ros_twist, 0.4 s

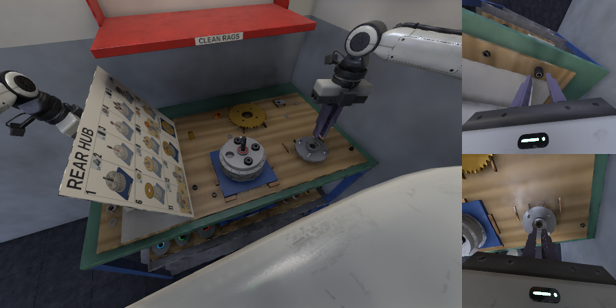R 383 -455 110, -9 4 -99, -39 -92 0, 13. L 675 197 53, 13 -28 -95, 90 43 0, 38. Base. Head -24 52. Camera 139 -30 501, 57 -25 -79, -40 -92 0

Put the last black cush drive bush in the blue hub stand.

right_twist: {linear: {x: 0.000, y: 0.000, z: 0.000}, angular: {x: 0.00, y: 0.00, z: 0.00}}
right_gripper: {position: 0.013}
left_twist: {linear: {x: 0.001, y: 0.001, z: -0.019}, angular: {x: 0.00, y: 0.01, z: -0.01}}
left_gripper: {position: 0.038}
cmd_vel: {linear: {x: 0.000, y: 0.000}, angular: {z: 0.000}}
head: {pan: 0.00, tilt: 0.00}
